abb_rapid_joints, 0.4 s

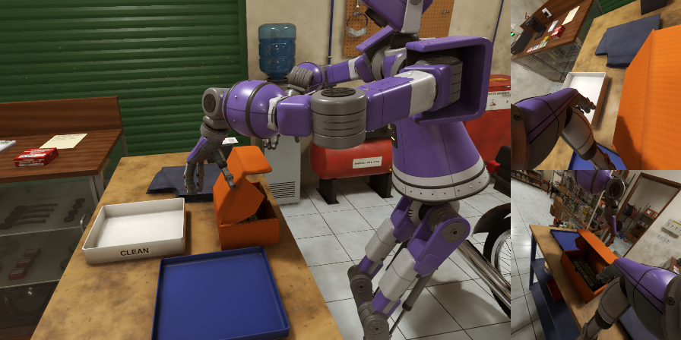R joints 74 61 -64 139 62 -60 33, 357 -81 1037, -4 13 -99, 71 70 6, 96, tips 15 -12 123, 21 105 124, 4 106 125, -13 107 122. L joints 100 44 -87 87 76 -71 14, 548 196 1015, -22 23 -95, -84 45 31, 96, tips 15 13 123, 21 -105 125, 4 -106 126, -13 -107 121. Torso joints 496. Camera 395 989 1402, 5 -92 -40, -100 -5 -3
T_ROB_R: MoveAbsJ [73.7,61.3,-64.1,138.5,62.2,-60.4,32.8], vmax, fine, tool0;
T_ROB_R: g_MoveTo 96.0;
T_ROB_R: Set_thumb [15.1,-12.2,122.9];
T_ROB_R: Set_index [21.2,105.4,124.3];
T_ROB_R: Set_middle [3.8,106.2,124.8];
T_ROB_R: Set_ring [-12.8,106.7,121.9];
T_ROB_L: MoveAbsJ [100.3,43.8,-86.5,87.1,75.5,-71.3,14.2], vmax, fine, tool0;
T_ROB_L: g_MoveTo 96.0;
T_ROB_L: Set_thumb [15.4,12.5,122.7];
T_ROB_L: Set_index [21.3,-104.7,124.6];
T_ROB_L: Set_middle [3.8,-106.4,125.5];
T_ROB_L: Set_ring [-12.7,-107.2,121.4];
Set_torso [496.3];

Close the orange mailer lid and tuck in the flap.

T_ROB_R: MoveAbsJ [76.1,44.3,-68.7,141.5,50.8,-76.0,44.3], vmax, fine, tool0;
T_ROB_R: Set_thumb [15.4,-12.5,123.3];
T_ROB_R: Set_index [21.2,106.2,124.3];
T_ROB_R: Set_middle [3.9,106.9,125.0];
T_ROB_R: Set_ring [-12.7,106.5,121.8];
T_ROB_L: MoveAbsJ [100.6,33.9,-91.7,81.6,71.6,-78.3,9.8], vmax, fine, tool0;
T_ROB_L: Set_thumb [15.4,12.7,122.6];
T_ROB_L: Set_index [21.3,-106.2,124.8];
T_ROB_L: Set_middle [3.8,-106.4,125.2];
T_ROB_L: Set_ring [-12.6,-107.0,121.1];
